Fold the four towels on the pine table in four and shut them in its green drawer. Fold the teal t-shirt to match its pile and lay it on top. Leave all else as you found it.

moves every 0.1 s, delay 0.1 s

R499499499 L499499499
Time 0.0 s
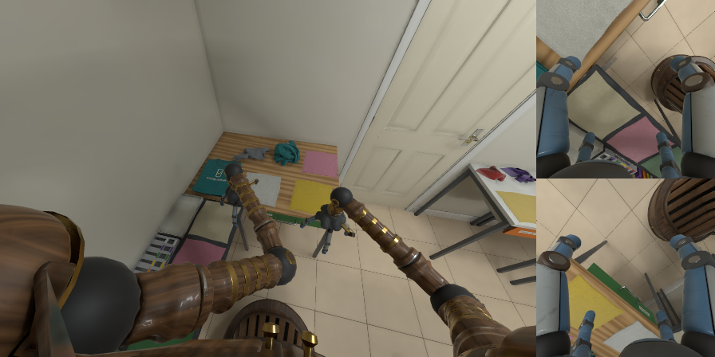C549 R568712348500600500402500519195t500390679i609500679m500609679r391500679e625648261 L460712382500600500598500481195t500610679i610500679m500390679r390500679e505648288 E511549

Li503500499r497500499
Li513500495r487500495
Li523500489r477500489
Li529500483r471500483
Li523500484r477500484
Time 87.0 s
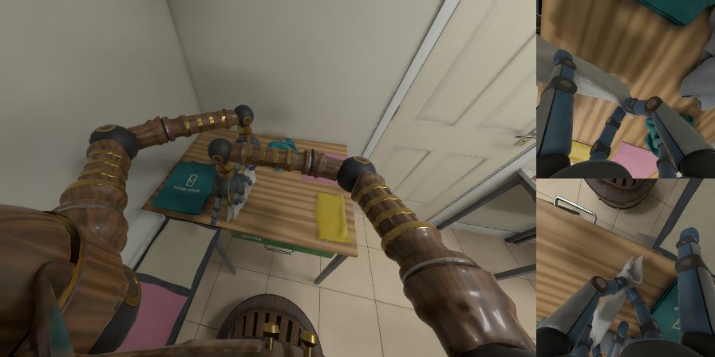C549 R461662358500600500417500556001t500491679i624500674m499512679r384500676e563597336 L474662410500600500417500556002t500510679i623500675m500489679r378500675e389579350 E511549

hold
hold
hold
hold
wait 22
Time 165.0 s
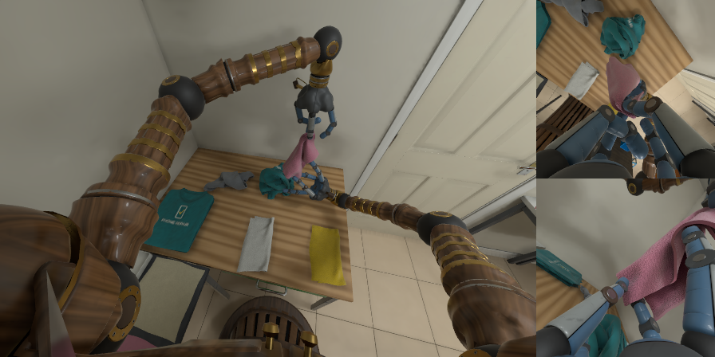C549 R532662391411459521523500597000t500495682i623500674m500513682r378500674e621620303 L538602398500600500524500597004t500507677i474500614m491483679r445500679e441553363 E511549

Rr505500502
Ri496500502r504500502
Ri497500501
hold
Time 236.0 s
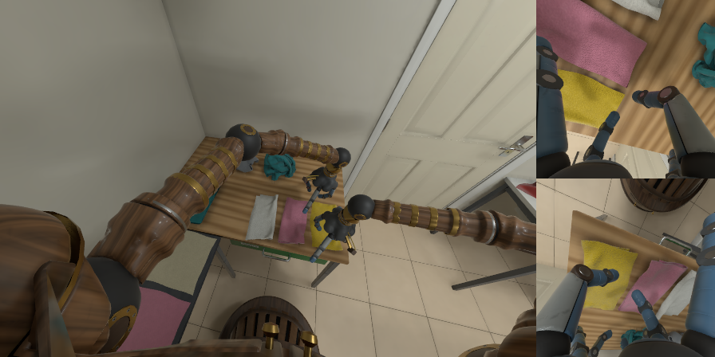C549 R564691334491599509419488558040t500470679i646500658m500530679r356500660e655584281 L560690391490599507416488552040t500530679i643500660m500470679r354500657e472581358 E511549

R508491499493501493500 L497491502494499492500
R504495499496500496500 L498494500497499496500
L500498498499500498500
hold
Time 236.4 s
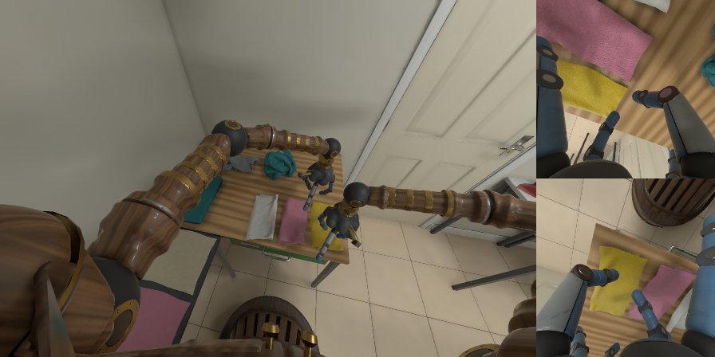C549 R568687334500600500419499559040t500470679i646500658m500530679r356500660e653580285 L561687391500600500414500552040t500530679i643500660m500470679r354500657e467581359 E511549

L498499499
R499499500t500497500m500503500 L496498500500499500500t500502500m500497500
R499497501500501499500t500495500m500505500 L489497502500496500500t500505500m500495500
R498495503500503499500t500496500 L481496503500493500500
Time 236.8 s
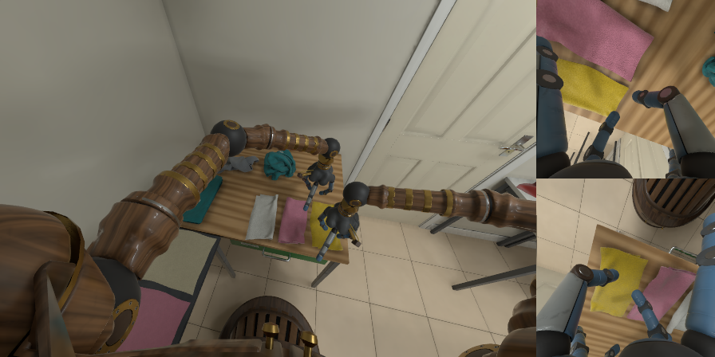C549 R568687334500600500419500559043t500468679i646500658m500531679r356500660e653579286 L560687392500600500414500551042t500531679i643500660m500469679r354500657e465581360 E511549

R498492505500505500500 L470494506500489500500e476495505
R498490507500506500500 L462492508500485500500e469492506
R498489509500506500500 L458490509500484500500e467492506
R498490508500506500500 L458491509499484500500e466494504
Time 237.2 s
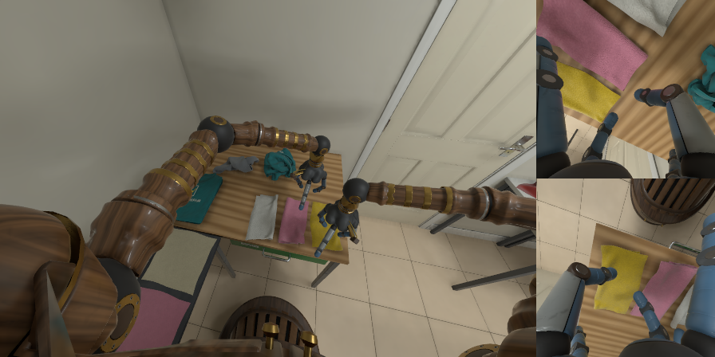C549 R568684337500600500424500565050t500466679i646500658m500535679r356500660e652579287 L546685395500600501406500534050t500535679i643500660m500466679r354500657e451577362 E511549

R499490508500507500500 L458491510499484500500e465495502
R499489508500507500500 L458491509500484500500e468495502
R498489508500506500500 L459491509500484500500e467494500
R498490508501506500500 L459492509499484500500e470495499
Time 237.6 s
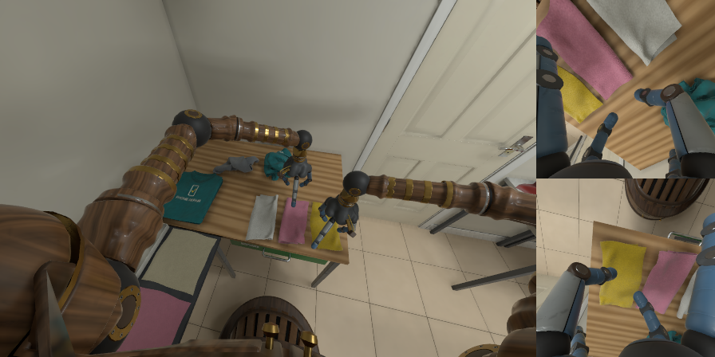C549 R568680340500600499431500573050t500466679i646500658m500535679r356500660e652577288 L529681399501600501400501509050t500535679i643500660m500465679r354500657e434573363 E511549

R498490508501506500500 L458491509499484501500
R498490508500506499500 L458492508500484501500
R497490509500507499500 L459493509500484500500e471496496
R496490509500507500500 L460493509499484500500e473494495
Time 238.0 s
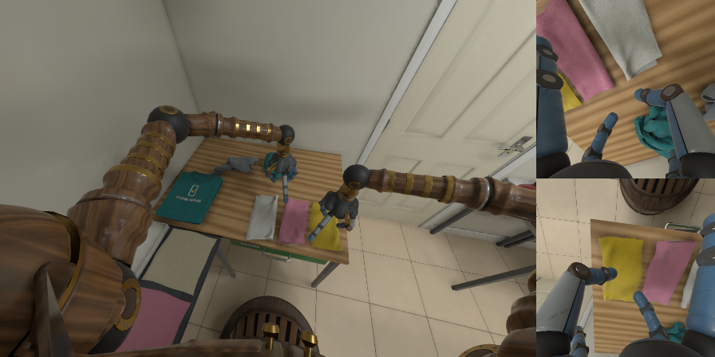C549 R568676345500600500438500579050t500466679i646500658m500535679r356500660e651576290 L511678404500600501401500484050t500535679i643500660m500465679r354500657e419571362 E511549

R495491509501507502500 L460494509499484500500e475497495
R495491509503508503500 L461495509500484500500e475498494
R495492509505510505500 L462496509500484500500e477500494
R494491509507511507500e506507489 L463496509500484500500e479498492
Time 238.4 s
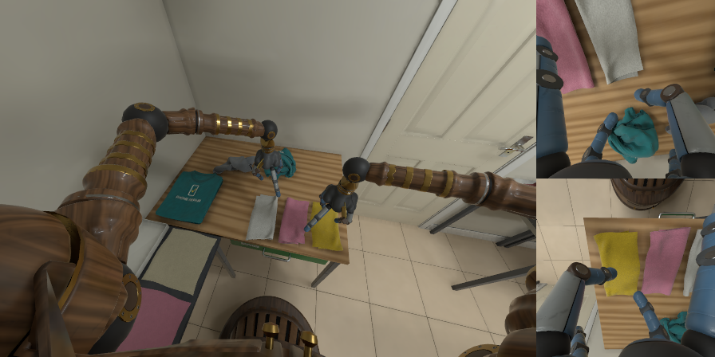C549 R566672349497600503449496586050t500466679i646500658m500535679r356500660e652577289 L494675408501600500408501460050t500535679i643500660m500465679r354500657e407568358 E511549

R493493509507511507500 L463498509500484501500
R492493509507510507500 L463498510500484501500
R491494509507511508500 L463500509500484500500
R491492510508511508500 L464499509500484500500e483500493
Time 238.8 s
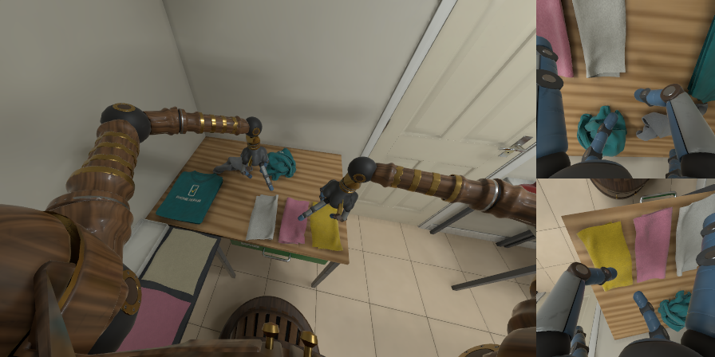C549 R563669354488598514465482592050t500465679i646500658m500535679r356500660e655582283 L478675413500600500421500439050t500535679i643500660m500465679r354500657e396568355 E511549

R491493509508511507500 L464499509500485500500e486499494
R491494509507511507500 L464499509500485500500e485502493
R490494510507511507500 L463499509500484500500e486501493
R491493510508511507500 L464499509500484500500
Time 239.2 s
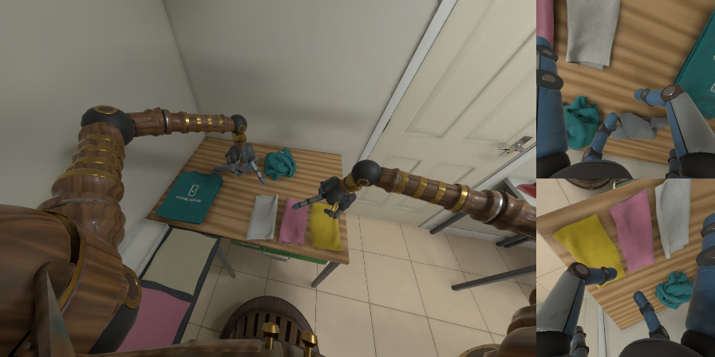C549 R559666359481594527484470594050t500465679i646500658m500535679r356500660e656589278 L462675417500600500438500422050t500535679i643500660m500465679r354500657e388567351 E511549

R491493509508511507500 L464499509500484500500
R491494509507510507500 L465501508500484500500
R493494508506508506500 L472499507500487501500e493501496
R495496504505506504500e499515496 L480499505500491501500e497499499
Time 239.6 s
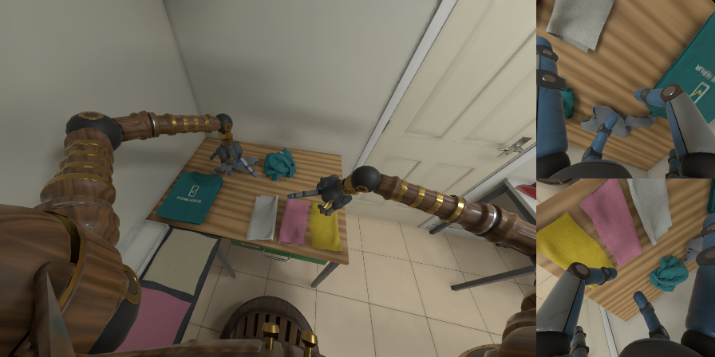C549 R555664365477589540502460591050t500465679i646500658m500535679r356500660e655599274 L447676422501600500459500409050t500535679i643500660m500465679r354500657e382568347 E511549

R497498502503503503500 L490498502
R499498500501501501500
hold
hold
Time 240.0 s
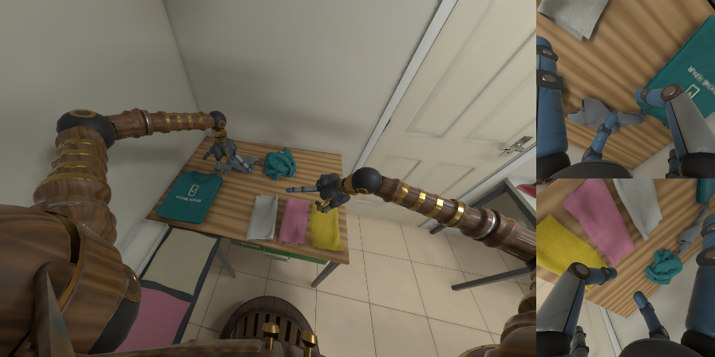C549 R554662366476587544508457590050t500465679i646500658m500535679r356500660e655600274 L443675423500600500464500407050t500535679i643500660m500465679r354500657e381566347 E511549

hold
hold
R501500499 L501499499
L502499499
R501500498
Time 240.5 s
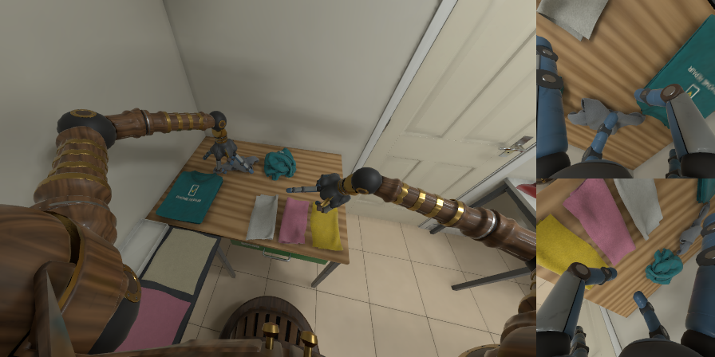C549 R554662366476587544507457590050t500465679i646500658m500535679r356500660e655600273 L443675423500600500464500407050t500535679i643500660m500465679r354500657e381566347 E511549

hold
hold
R500499499
B502500500
B508501500
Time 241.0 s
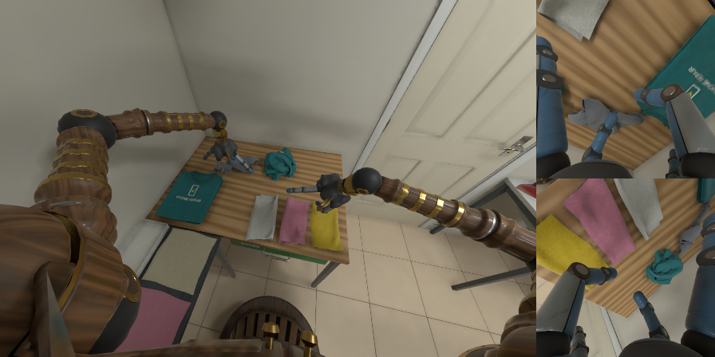C549 R554662366476587544507457590050t500465679i646500658m500535679r356500660e655600274 L443675423500600500464500407050t500535679i643500660m500465679r354500657e381566347 E511549

B517503500
B526504500
B533505500
B537505500
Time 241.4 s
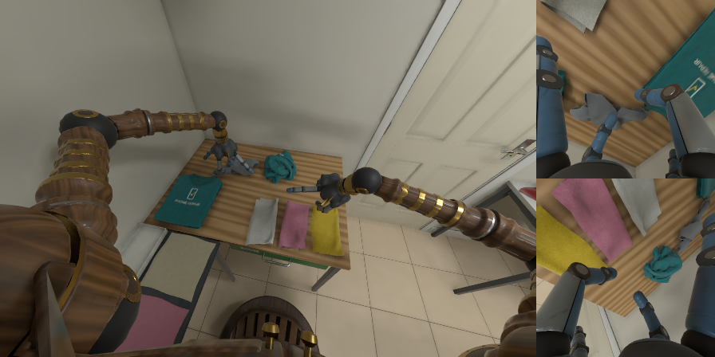C549 R554663367476587544508457590050t500465679i646500658m500535679r356500660e655600275 L443675424500600500464500407050t500535679i643500660m500465679r354500657e382567348 E511549

B539505500
B538505500
B535505500
B531505499
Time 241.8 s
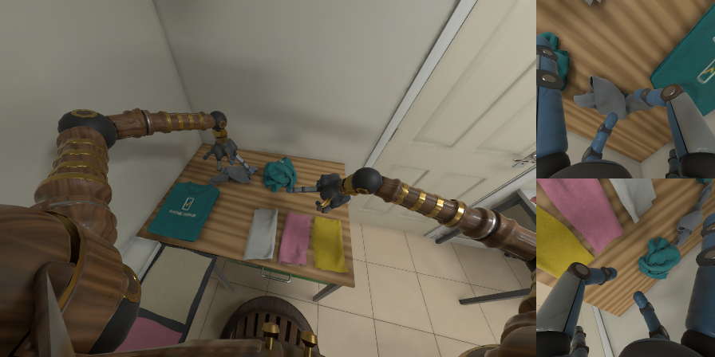C549 R554663365476587544507457590050t500465679i646500658m500535679r356500660e655600273 L443675423500600499464499407050t500535679i643500660m500465679r354500657e381566346 E511549

B524504500
B516502500
hold
hold
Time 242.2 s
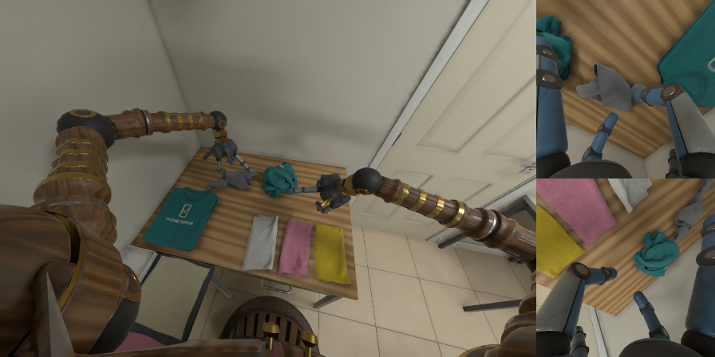C549 R554663365476587543507457590050t500465679i646500658m500535679r356500660e655599271 L443675422500600499464499407050t500535679i643500660m500465679r354500657e381566345 E511549

hold
hold
hold
hold
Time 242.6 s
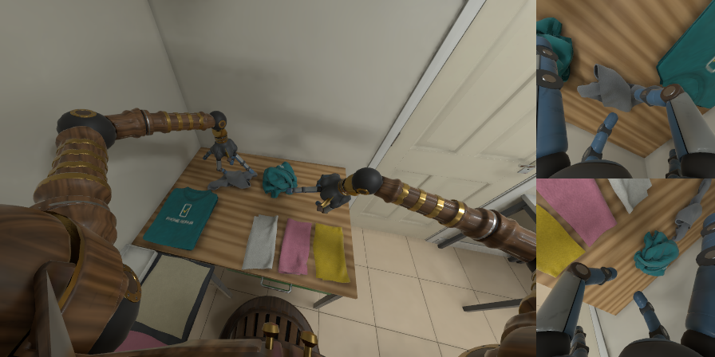C549 R554662366476587544507457590050t500465679i646500658m500535679r356500660e655600274 L443675423500600500464500407050t500535679i643500660m500465679r354500657e381567348 E511549

hold
hold
hold
hold
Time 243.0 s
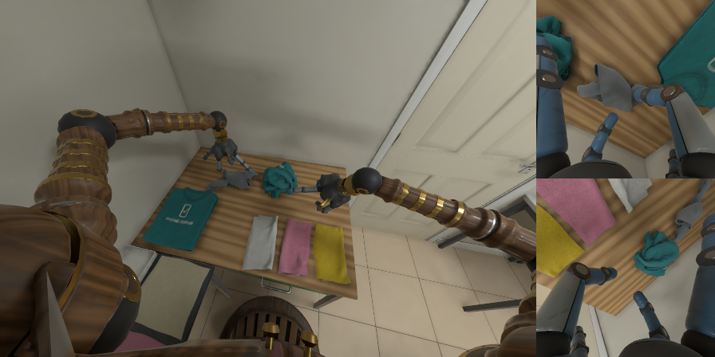C549 R554662365476587544507457590050t500465679i646500658m500535679r356500660e655600273 L443675423500600500464500407050t500535679i643500660m500465679r354500657e381566347 E511549

L503505499500502500500
L507513501500505500500
L512521502500508500500
L514526502500510500500
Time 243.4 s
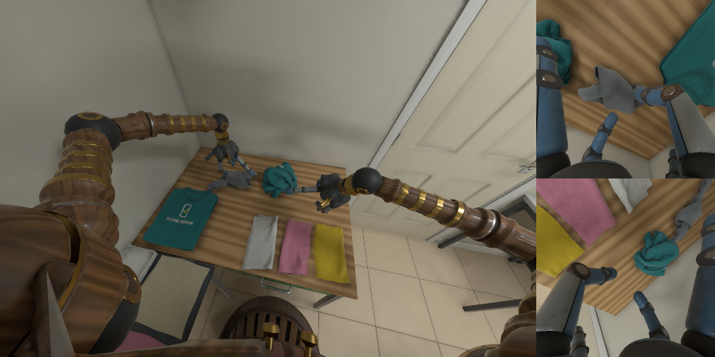C549 R554662366476587544507457590050t500465679i646500658m500535679r356500660e655600273 L446680424500600499457499410050t500535679i643500660m500465679r354500657e384571349 E511549

L515528501501511500500e519519509
L516528501501512500500
L515527501501511500500
L515528501501511500500
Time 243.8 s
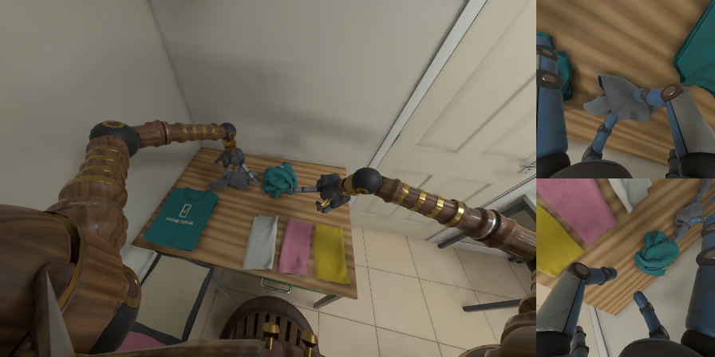C549 R554662366476587544507457590050t500465679i646500658m500535679r356500660e655600273 L453693425500600499442499418050t500535679i643500660m500465679r354500657e391579352 E511549

L515527502501511500500e522520507
L514526502501511500500e522518506
L511522501501509500500
L507519500501506500500
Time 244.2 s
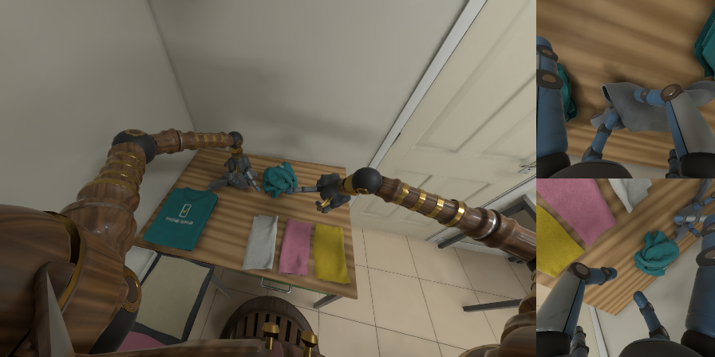C549 R554663366476587544507457590050t500465679i646500658m500535679r356500660e655600273 L458705426500600500430500429050t500535679i643500660m500465679r354500657e399587353 E511549

L504516499
L502512499
L501511499
L500510499
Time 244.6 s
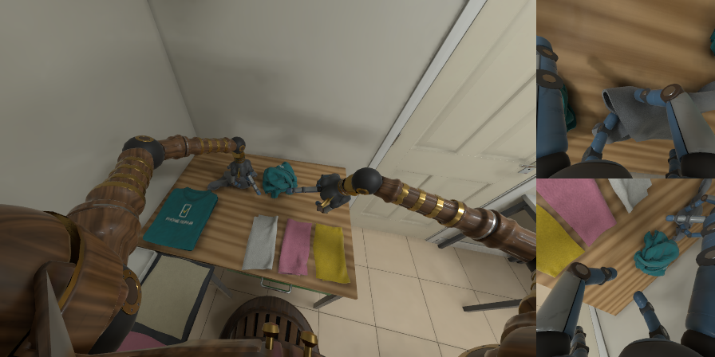C549 R554662366476587544507457590050t500465679i646500658m500535679r356500660e655600273 L460712426500600500428500430050t500535679i643500660m500465679r354500657e402592353 E511549

L500510499
L500510499
L500508499e509505502
L499504499
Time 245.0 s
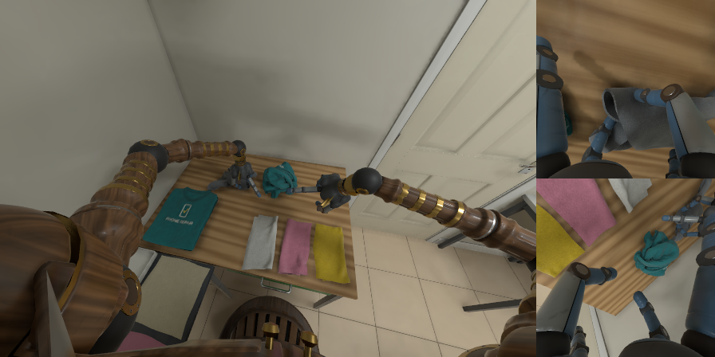C549 R554662366476587544507457590050t500465679i646500658m500535679r356500660e655600273 L460716426500600500428500430050t500535679i643500660m500466679r354500657e404594353 E511549

L499501499
hold
hold
Lt500495500i503500497m500505500
hold
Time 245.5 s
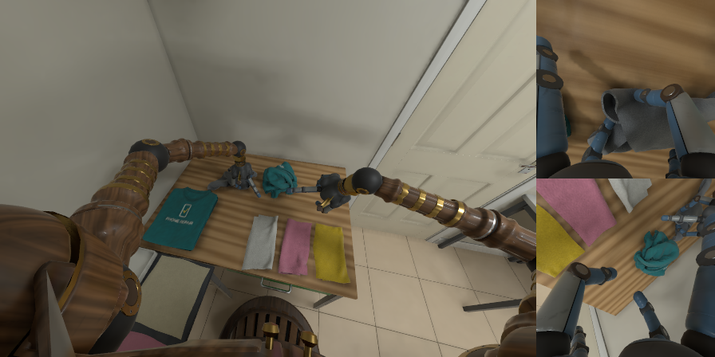C549 R554662366476587544507457590050t500465679i646500658m500535679r356500660e655600273 L460716426500600500428500430048t500534679i643500660m500466679r354500657e404594354 E511549

Lm500505500
Lt500495500m500505500
Lm500505500
Lt500496500m500506500
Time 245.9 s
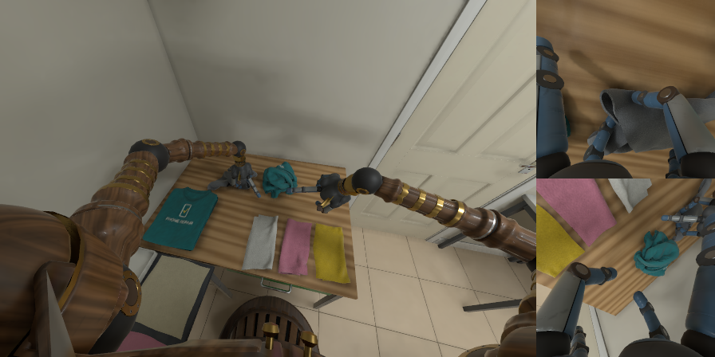C549 R554662366476587544507457590050t500465679i646500658m500535679r356500660e655600273 L460716426500600500428500430036t500527679i642500661m500472679r354500657e404594354 E511549

Lt500496500m500506499
Lt500496500m500506499
Lt500496500m500506499
Lt500496500m500505500
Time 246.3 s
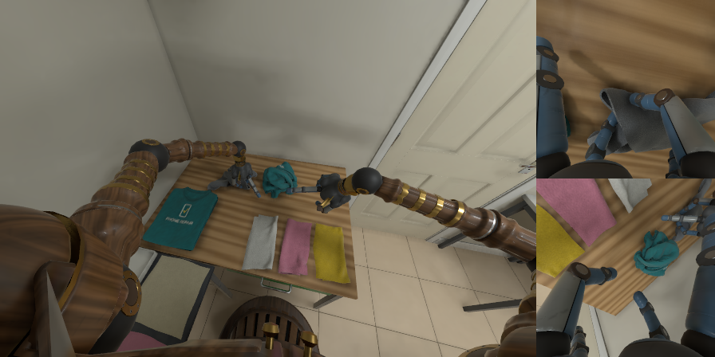C549 R554662366476587544507457590050t500465679i646500658m500535679r356500660e655600273 L460716426500600500428500430025t500523679i642500661m500478679r354500657e404594354 E511549

Lt500496500m500505500
Lt500496500m500505500
Lt500495500m500506499
Lt500495500m500507499
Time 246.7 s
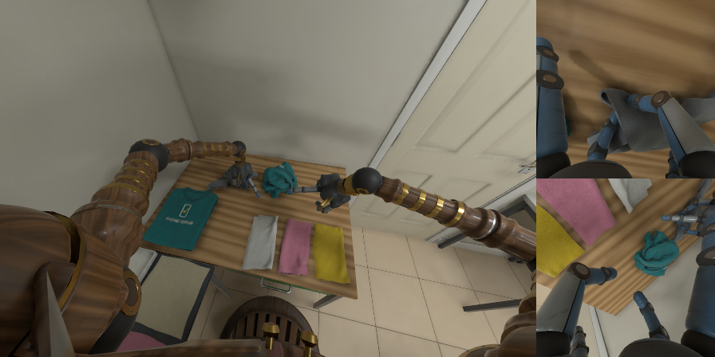C549 R554662366476587544507457590050t500465679i646500658m500535679r356500660e655600273 L460716426500600500428500430017t500518679i642500661m500482680r354500657e404594354 E511549

Lt500495500m500507499
Lt500499500m500507499
Lt500501500m500508499
Lm500509498
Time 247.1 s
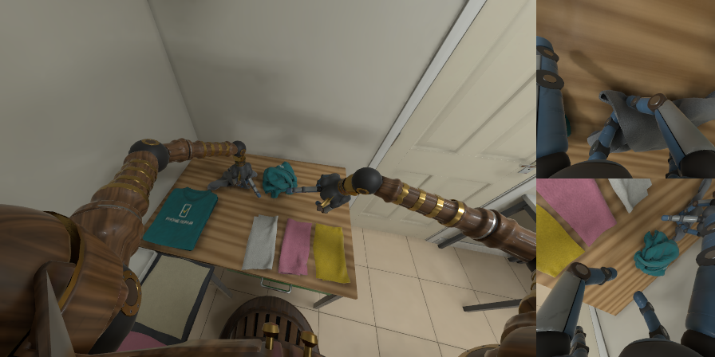C549 R554662366476587544507457590050t500465679i646500658m500535679r356500660e655600273 L460716426500600500428500430012t500516679i642500661m500485681r354500657e404594354 E511549

Lm500510499
L500501498t500495498i503500497m500508495r500500501
Lt500488495i500500499m500516490r504500503
Lt500483491i496500503m500523484r508500506
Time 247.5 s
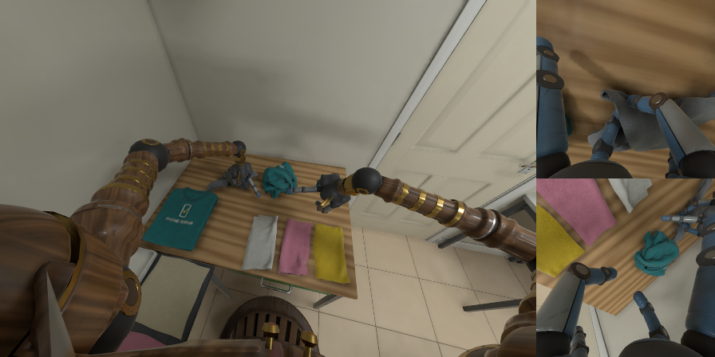C549 R554662366476587544507457590050t500465679i646500658m500535679r356500660e655600273 L460716426500600500428500430008t500516679i641500662m500489681r355500658e404594354 E511549

Lt500483491i494500505m500525484r508500506
Li494500504r508500506
Li496500503r508500506
Li496500502r508500505
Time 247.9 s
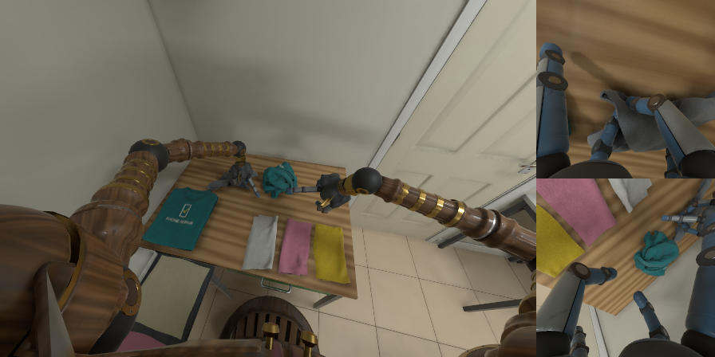C549 R554662366476587544507457590050t500465679i646500658m500535679r356500660e655600273 L460716426500600500428500430005t500514679i632500669m500489680r365500666e404594354 E511549

Li494500504r508500505
Li496500503r508500505
Li494500503r507500504
Li497500501r507500504
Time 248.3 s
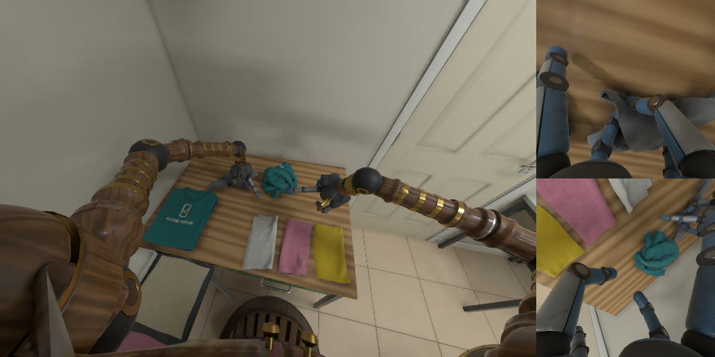C549 R554662366476587544507457590050t500465679i646500658m500535679r356500660e655600273 L460716426500600500428500430005t500514679i627500672m500489680r374500671e404594354 E511549

Li499500500r507500504
Li496500502r506500503
Li494500503r506500503
Lr506500503
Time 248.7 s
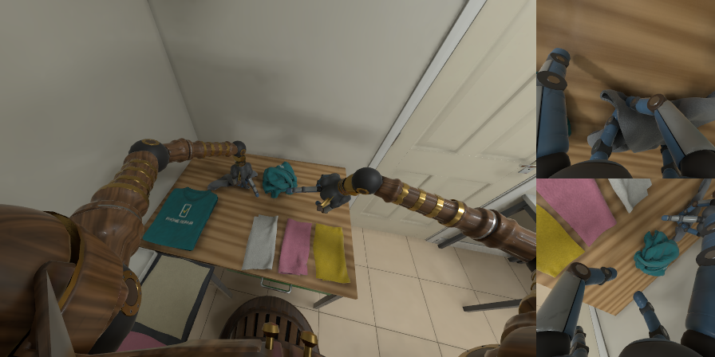C549 R554662366476587544507457590050t500465679i646500658m500535679r356500660e655600273 L460716426500600500428500430005t500514679i622500674m500489680r380500675e404594354 E511549

Li496500502
Li496500501
hold
Li497500501
L500499499
L500495499
L500491498
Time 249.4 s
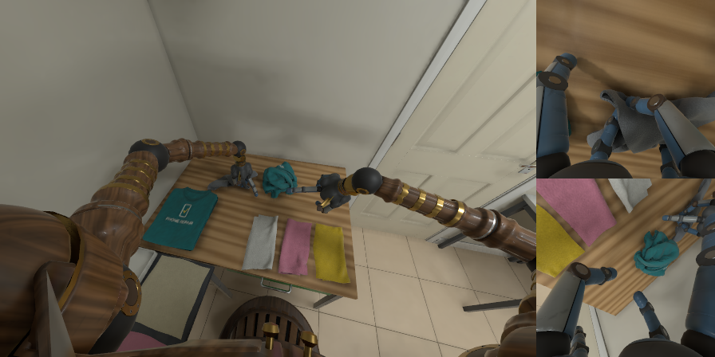C549 R554662366476587544507457590050t500465679i646500658m500535679r356500660e655600273 L460716426500600500428500430005t500514679i615500677m500489680r383500676e403594354 E511549

L499486498
L499484499
L500483499
L501484499
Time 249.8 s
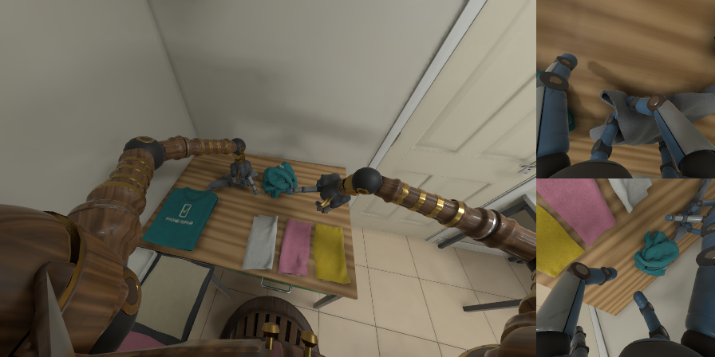C549 R554662366476587544507457590050t500465679i646500658m500535679r356500660e655600273 L460710426500600501428500430005t500514679i615500677m500489680r384500677e401590353 E511549

L500484499
L499485499e502492503
L500484499
L500484499
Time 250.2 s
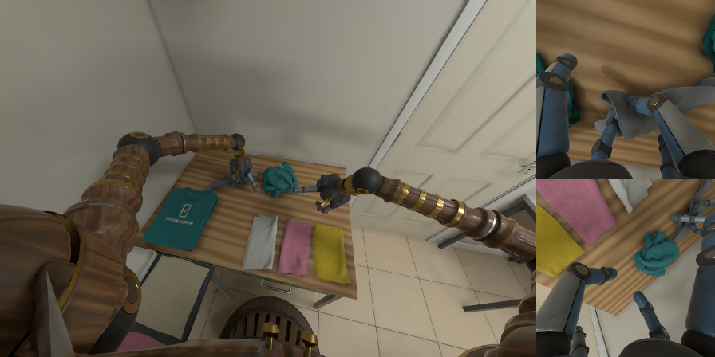C549 R554662366476587544507457590050t500465679i646500658m500535679r356500660e655600273 L460704426500600501428500430005t500514679i615500677m500489680r384500677e399586354 E511549

L499485499
L500486499
L500489499
L500494499
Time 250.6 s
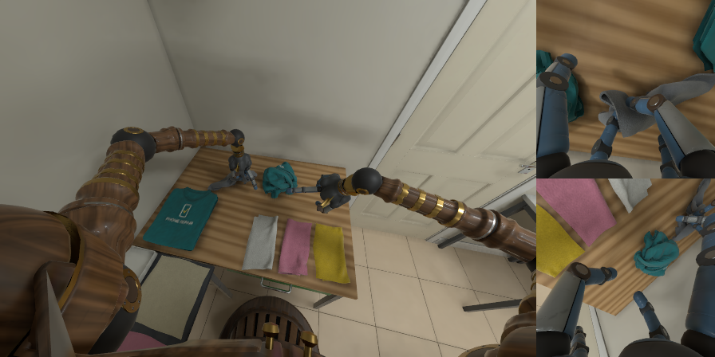C549 R554663366476587544507457590050t500465679i646500658m500535679r356500660e655600273 L460698426500600500428500430005t500514679i615500677m500489680r384500677e397583354 E511549

hold
L500499499
hold
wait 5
R499499498502497499500 L500492499
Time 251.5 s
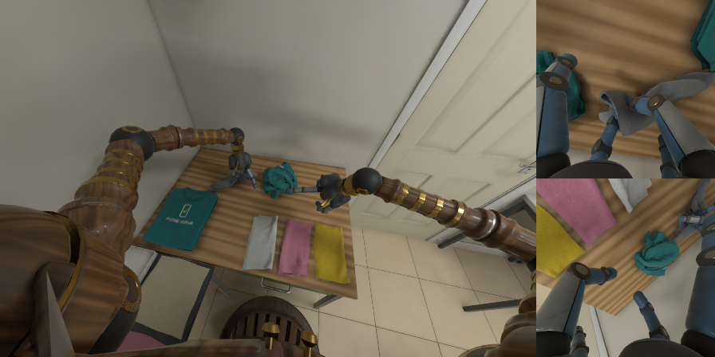C549 R554663366476587544507457590050t500465679i646500658m500535679r356500660e655600273 L460697426500600500428500430005t500514679i615500677m500489680r384500677e397582354 E511549

R499499497504494498500 L500483498e502491503
R499498496507491496500 L501474497e499485502
R498498496509489495500 L501468496e498482502
R498498496509488495500 L501466496
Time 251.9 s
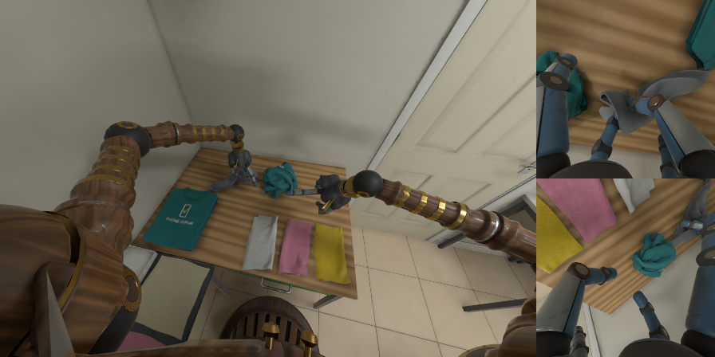C549 R553662365475584548496450586050t500465679i646500658m500535679r356500660e657598271 L460689425500600501428500430005t500514679i615500677m500489680r384500677e395575353 E511549

R498498496509488496500 L501465497
R498498496510488496500 L502465497
R499498496510488495500 L502466496e500482501
R498498496509488495500 L502465497e501480501
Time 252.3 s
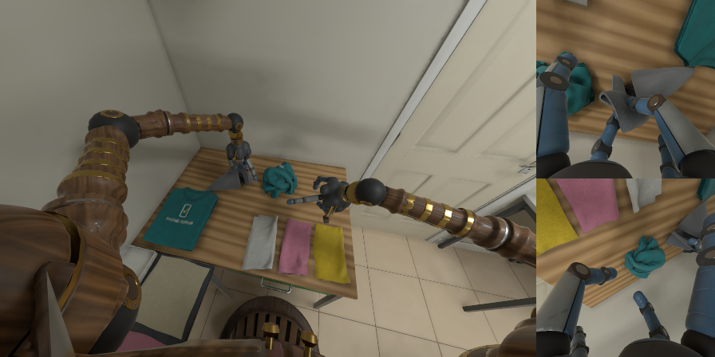C549 R553661364471579554477439576050t500465679i646500658m500535679r356500660e659597267 L461674424500600501428501430005t500514679i615500677m500489680r384500677e392566353 E511549

R498499496509488495500 L502465497e500483500
R499498496510488495500 L502466497e501483500
R499498496510488496500 L502466496
R499498496509488496500 L502466496
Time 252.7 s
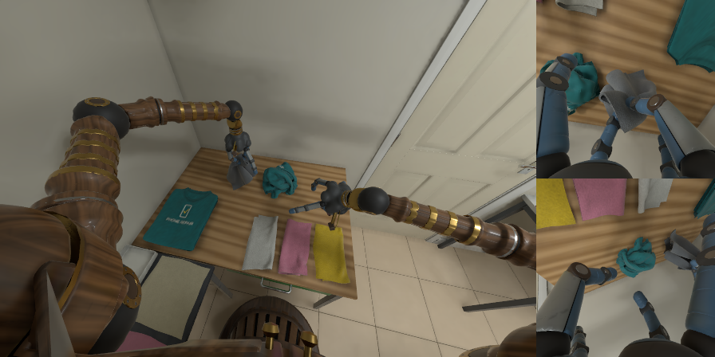C549 R552661363467573560458432560050t500465679i646500658m500535679r356500660e661594262 L462660423500600501428501430005t500513679i615500677m500489680r384500677e390558352 E511549

R499498496509488495500 L501465497
R498499496509488495500 L501466496e502483499
R497499497509488495500 L502467496e504483500
R496498498510489495500 L505469495e506485501
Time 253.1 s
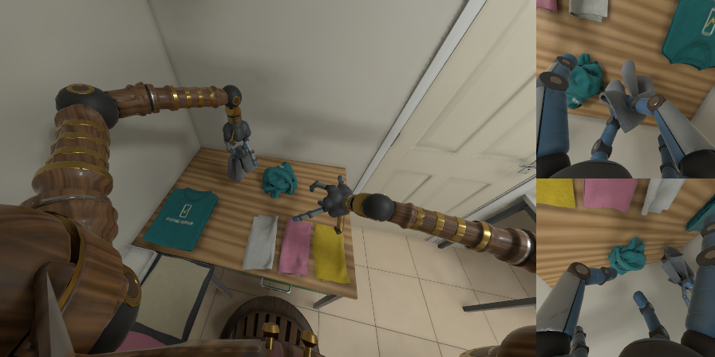C549 R551660362461567563444429541050t500465679i646500658m500535679r356500660e663590260 L463644422500600501428500430005t500514679i615500677m500489680r384500677e389549350 E511549

R496498498512490494500 L508471494e507485501
R494498499513491493500 L511473493
R493499500514492493500 L514476492
R492499500515493493500 L515478492
